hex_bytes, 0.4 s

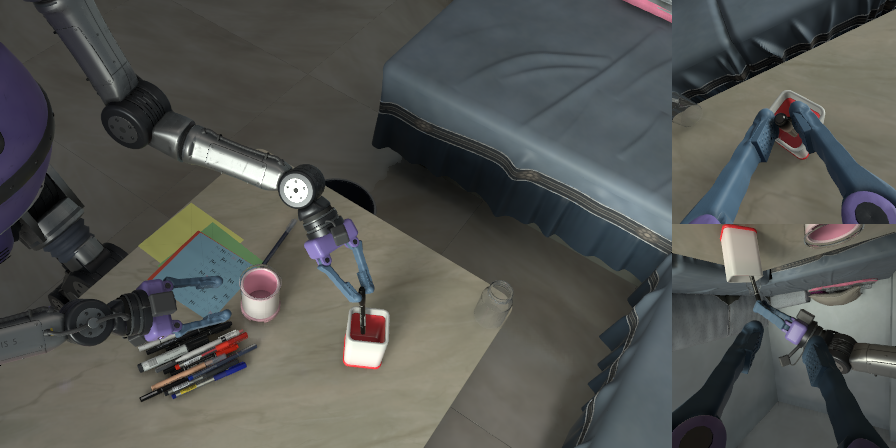R -117 978 589, 84 33 42, -31 -35 88, 40. L 125 1022 646, 53 58 -62, -76 -1 -65, 13. Camera 1194, 6 79 61, 100 -8 0

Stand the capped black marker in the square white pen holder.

8008008008008008009916697EC92A80A7BC813FFD
